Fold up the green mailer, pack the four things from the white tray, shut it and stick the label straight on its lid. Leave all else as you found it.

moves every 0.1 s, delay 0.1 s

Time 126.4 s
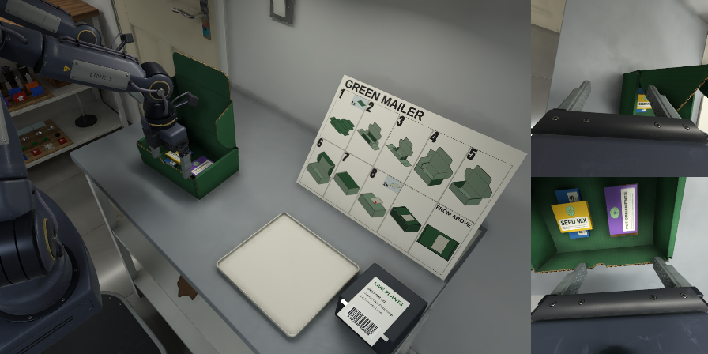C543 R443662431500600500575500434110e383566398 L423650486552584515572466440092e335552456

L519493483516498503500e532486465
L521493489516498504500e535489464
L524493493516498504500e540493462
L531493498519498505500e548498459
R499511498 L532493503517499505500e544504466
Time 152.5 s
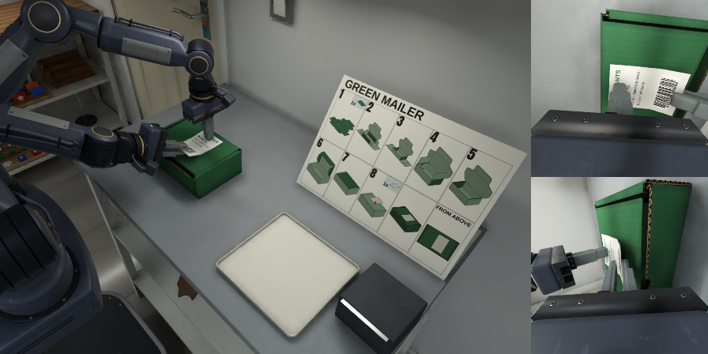C543 R448658442562550560464586465008e344590394 L464662459500600500428500430000e390580453

R510473468498500503500e508471487 L499505499
R525473467497500503500e524466497 L497499497
R536476466497500503500 L493492493
R541480467497500503500 L486492485
R543481467497500503500 L480497479
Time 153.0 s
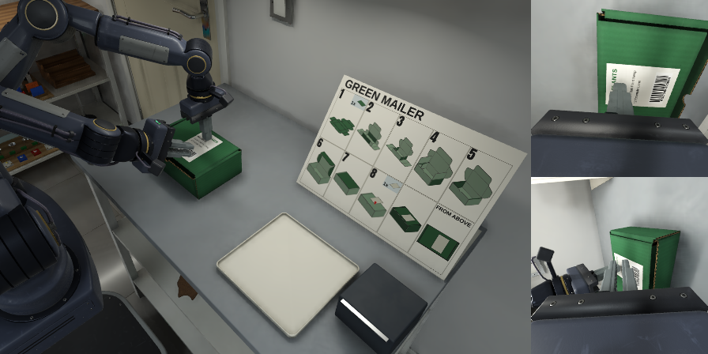C543 R463644423559557557459582460008e359572392 L460660455500600500428500430000e387576453

R543481468497500503500e560456490 L484504483
R543482469497501503500e558460483 L493506493
R528489479498501502500e536477487 L499507499
R511495492 L499508500
L498507500
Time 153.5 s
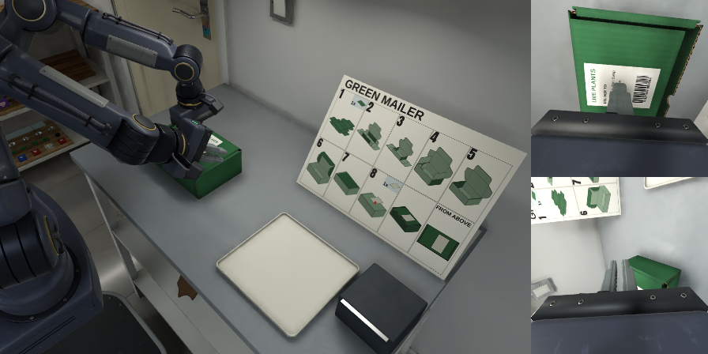C543 R478638413557561555455579458008e381556386 L457662452501600501428501430000e385573452

L498506499
L496499498
L493491495
L486490486
R498499499 L479496478
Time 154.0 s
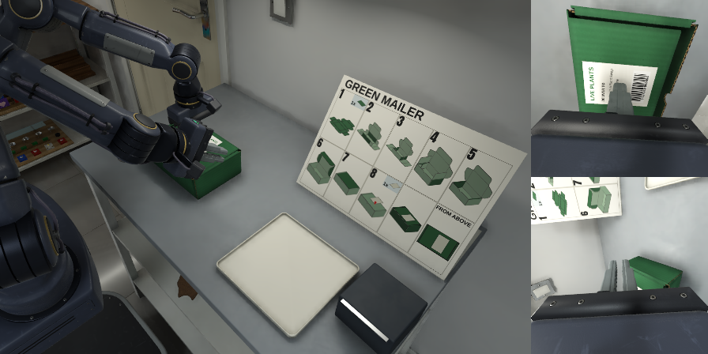C543 R478638413557561555455579458008e381556386 L453660448500600500428500430000e382570451

L483503483
L493505493
L499506499
L500506500
L499505500
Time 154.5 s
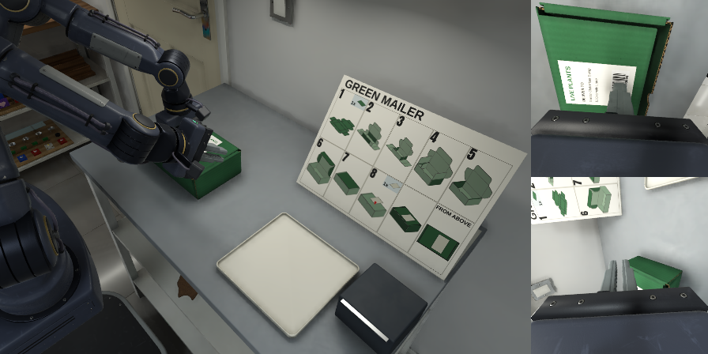C543 R478639413557561555455579458008e381556386 L450663446500600500428500430000e381568451

L499506499
L499507499
L499505499
L499492499
L499477499
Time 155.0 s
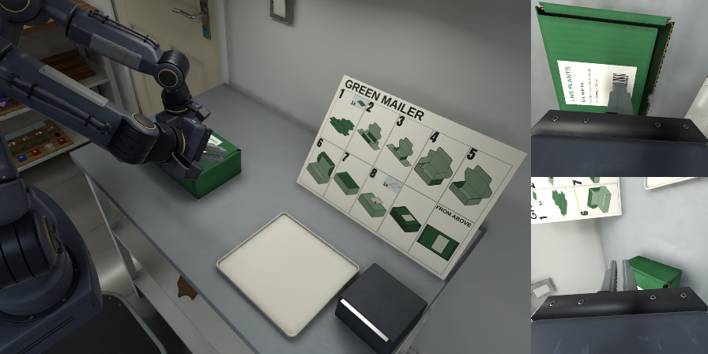C543 R478639413557562555455579458008e381557386 L450662446500600500428500430000e380568451

L499475499
hold
hold
L500500500
hold
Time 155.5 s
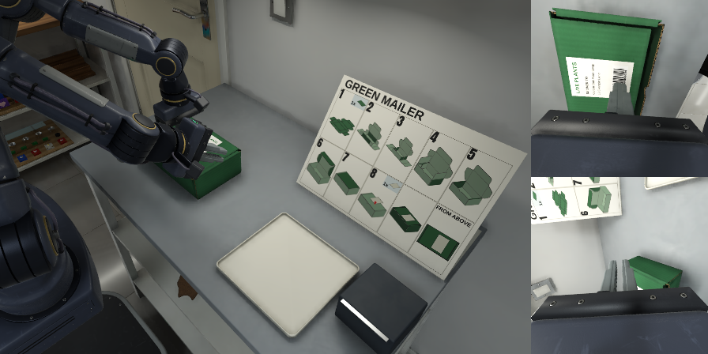C543 R478639413557561555455579458008e381556386 L450656445500600500428500430000e379566450

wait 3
R498499500
hold
R499500499
hold
R504497494499500501540 L494495506500500500540
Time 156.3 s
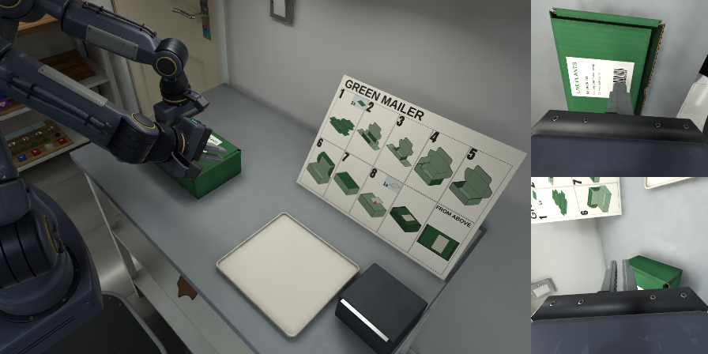C543 R477639413557561555455579458008e381557386 L450656446500600500428500430000e379566450

R512492483496500503540 L482486518500500500540
R518488473495500505540 L473478529500500500540
R521488470494499506540e525484480 L469475532500500500540
R518490474495500505540e519492489 L469475533500500500540
R508495487497500502538 L470476532500500500540
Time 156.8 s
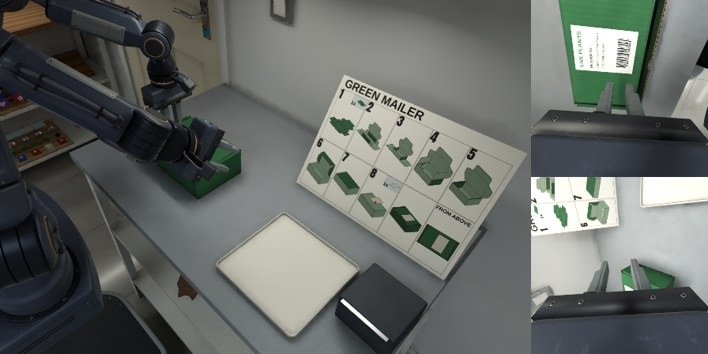C543 R486634401551570550450571451057e391549377 L438646460500600500428500430041e365560455

R501498495 L469476533500500500539
L469476533
L475480527
L487490513
hold
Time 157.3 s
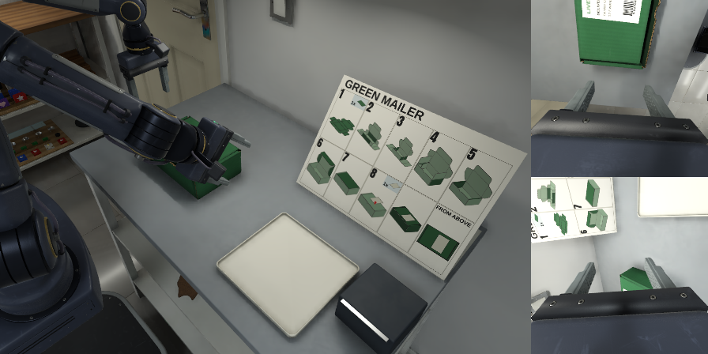C543 R486634400551571549449571451080e391549377 L426636474500600500428500430080e352556457

hold
hold
L500499499
hold
hold
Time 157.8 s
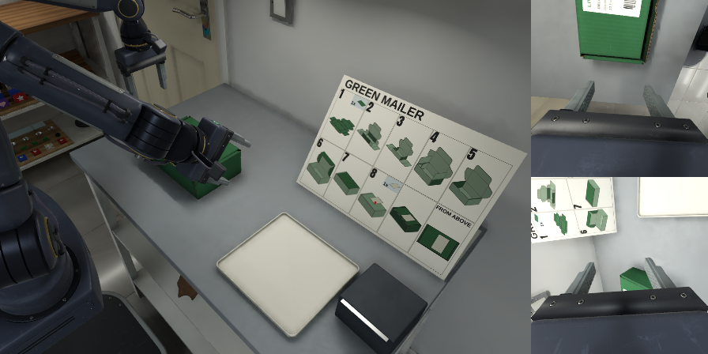C543 R486634400551571549449571451080e391549377 L426636474500600500428500430080e352556457

hold
hold
hold
hold
hold
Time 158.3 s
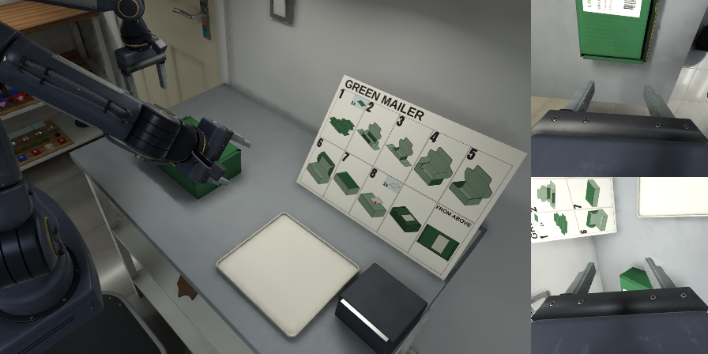C543 R486634400551571549449571451080e391549377 L426636474500600500428500430080e352556457

done
